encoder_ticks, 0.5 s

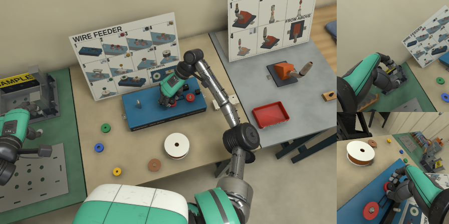R joints 78 38 -43 70 99 -106 -77, 559 -213 87, -1 1 -100, -31 95 2, 30, tips 15 24 124, 24 69 126, 6 68 125, -10 40 66, -21 39 59. L joints 121 74 -67 129 -106 80 -129, 488 220 324, 37 -3 -93, -92 8 -37, 43, tips 15 -18 124, 24 -76 126, 6 -76 126, -10 -40 66, -22 -39 60. Torso joints 172. Camera 111 -97 986, 41 -9 -91, -28 -96 -3
2933,2478,1561,2844,3175,842,1174,30,15,24,124,24,69,126,6,68,125,-10,40,66,-21,39,59,3421,2891,1282,3515,839,2962,578,43,15,-18,124,24,-76,126,6,-76,126,-10,-40,66,-22,-39,60,172

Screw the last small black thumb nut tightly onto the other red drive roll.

2929,2514,1555,2856,3196,840,1158,28,15,25,124,24,68,125,6,67,125,-10,40,66,-21,39,60,3422,2889,1282,3516,839,2964,580,43,15,-17,124,24,-76,125,6,-76,126,-10,-40,66,-21,-39,60,172
